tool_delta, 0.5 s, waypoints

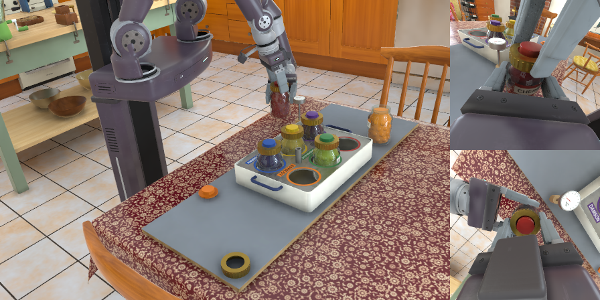R 128 519 1346, 23 97 7, 30 0 -96, 58. L 126 563 1342, -22 16 -96, -98 1 22, 68. Base. Camera 660, -5 48 88, 100 10 0

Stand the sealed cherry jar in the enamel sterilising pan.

R500500498500500500489 L500500500500500500526 B500500500
